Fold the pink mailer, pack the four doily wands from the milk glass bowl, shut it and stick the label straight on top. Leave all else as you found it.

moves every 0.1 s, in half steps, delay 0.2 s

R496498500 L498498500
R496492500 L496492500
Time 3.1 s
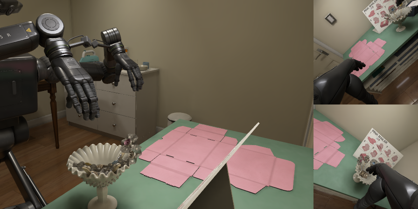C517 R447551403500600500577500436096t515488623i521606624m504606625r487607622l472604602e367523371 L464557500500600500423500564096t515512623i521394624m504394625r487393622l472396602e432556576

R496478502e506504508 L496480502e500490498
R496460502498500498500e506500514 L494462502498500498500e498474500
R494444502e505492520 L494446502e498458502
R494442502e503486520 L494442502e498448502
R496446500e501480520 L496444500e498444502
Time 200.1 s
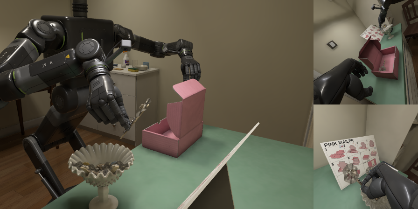C517 R479555390552585492497493400000t515538624i516554625m506545563r490542556l478541551e381544410 L533557528504595470487530594040t515481624i521425625m504426625r488425622l472423609e499528636

R534492627484448524500
R534500627484448524500
R534508622486448523500e566504509
R534520622486450523500e568506513
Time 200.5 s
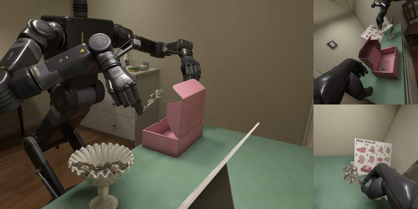C517 R486553414540592498532485407000t515538624i516554625m506545563r490542556l478541551e389544410 L533557528504595470487530594040t515481624i521425625m504426625r488425622l472423609e499528636

R533532620486450523500e570510519
R532540619487452522500e569516526
R532546619487452522500e570518530
R531548617487452522500e573516536
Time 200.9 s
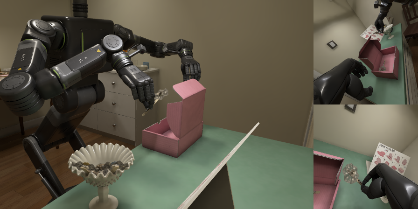C517 R492558437525597500563483424000t515538624i516554625m506545563r490542556l478541551e402545413 L533557528504595470487530594040t515481624i521425625m504426625r488425622l472423609e499528636

R532550619486452523500e576514541
R524540595489460516500
R511522554493478509500
hold
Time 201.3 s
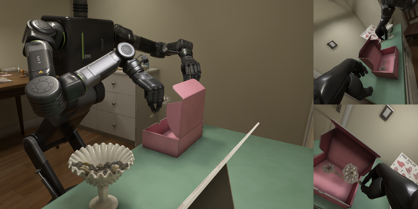C517 R497568460511599496585489449000t515538624i516554625m506545563r490542556l478541551e416549420 L533557528504595470487530594040t515481624i521425625m504426625r488425622l472423609e499528636

hold
hold
hold
hold
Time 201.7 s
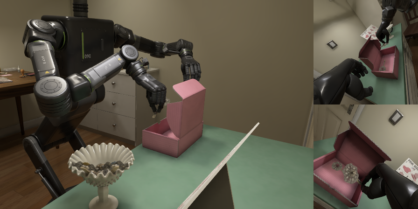C517 R498570464509599495588490454000t515538624i516554625m506545563r490542556l478541551e420549422 L533557528504595470487530594040t515481624i521425625m504426625r488425622l472423609e499528636

R520524506502504503500
R539552514503508505500
R550572517504510507500
R549572515503510505500
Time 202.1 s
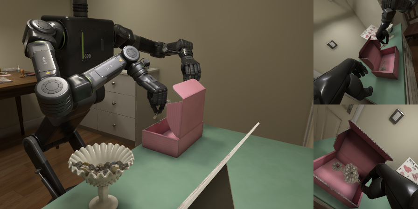C517 R500572464508600495588491453000t515538624i516554625m506545563r490542556l478541551e421550423 L533557528504595470487531594040t515481624i521425625m504426625r488425622l472423609e499528636

R545568508504508502500
R538562501503504501500e514514524
R531560493501502502500e509510515
R529554490
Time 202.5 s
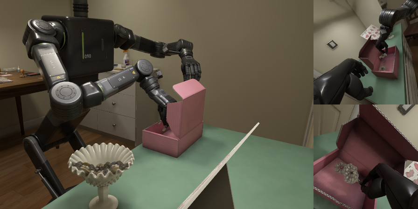C517 R509584467504600497585495448000t515538624i516554625m506545563r490542556l478541551e426555431 L534557528504595470487530594040t515481624i521425625m504426625r488425622l472423609e499528636

R521550492
R513544494502500499500
R504538495
R499534498
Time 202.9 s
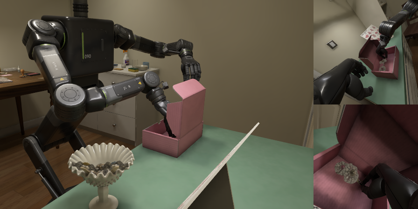C517 R515597466503600498585497447000t515538624i516554625m506545563r490542556l478541551e428557433 L533557528504595470487530594040t515481624i521425625m504426625r488425622l472423609e499528636

R497522499
hold
hold
hold
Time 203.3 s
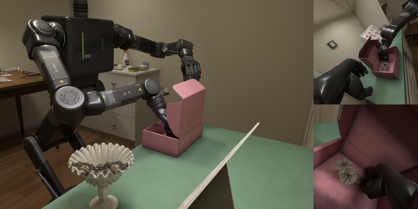C517 R515602466503600498585497447000t515538624i516554625m506545563r490542556l478541551e427559435 L533557528504595470487530594040t515481624i521425625m504426625r488425622l472423609e499528636

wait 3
R496498498
Rt503510497r500501499
hold
hold
Rt501508498i501493498
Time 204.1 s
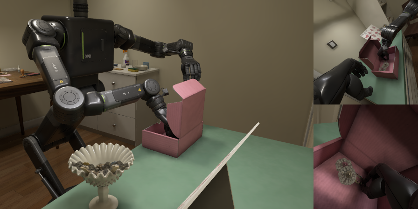C517 R515602465503600498585497447000t515538624i516554625m506545563r490543556l478541551e426560435 L533557528504595470487530594040t515481624i521425625m504426625r488425622l472423609e499528636

Rt500503499i500498499
Rt500499500i500501500
Rt500498500
Rt500498500i500502500
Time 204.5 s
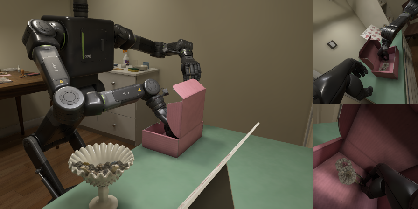C517 R515602465503600498585497447000t515538624i516554625m506545563r490543556l478541551e426560435 L533557528504595470487530594040t515481624i521425625m504426625r488425622l472423609e499528636

Rt500498500i500502500
Rt500497500i499503500
Rt500498500i499504500m500500502r500498502l500499502
Ri499504500m500497504r500499504l501497503
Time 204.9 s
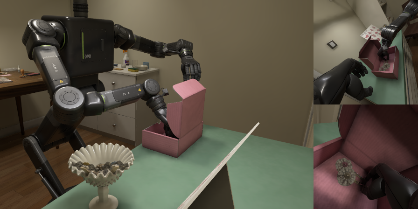C517 R515602465503600498585497447001t515535624i516557625m506545563r490543556l478541551e426560435 L533557528504595470487530594040t515481624i521425625m504426625r488425622l472423609e499528636

Rt500499500m500499507r500497505l501498505
Ri500502500m500500504r500499506l500499503
Rm500500502l500500502
Rm500500502r500501503l500500502
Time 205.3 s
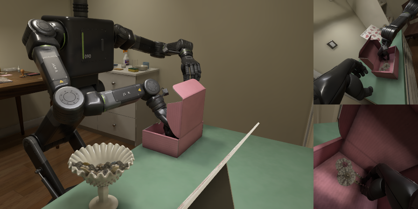C517 R515602465503600498585497447004t515533624i515561625m507543569r490540561l479539555e426560435 L533557528504595470487530594040t515481624i521425625m504426625r488425622l472423609e499528636

Rr500500502
R496494500m500500502r500500502l501500502
R484468508m500500502l501500502
R470438516m500500502r500500501
R457414514500498500500m500500502e497476476
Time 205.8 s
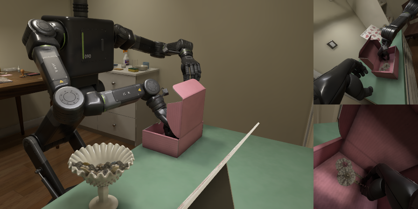C517 R515602465503600498585497447005t515532624i516561625m507543571r490540565l478539558e426560435 L533557528504595470487530594040t515481624i521425625m504426625r488425622l472423609e499528636

R448410503499494498500e491470466
R441408484496490498500m499501501
R436410464496484498500
R440412438490474499500
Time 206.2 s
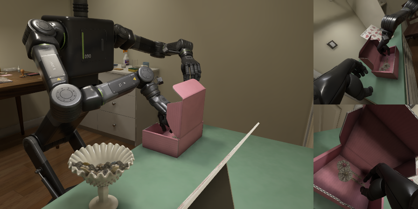C517 R508589468504600498586496449005t515532624i516561625m507543573r490540566l479539559e425556431 L533557528504595470487531594040t515481624i521425625m504426625r488425622l472423609e499528636

R446418418486464499500
R455422399477454500500
R461428388474450499500
R461436381472448500500e390418438
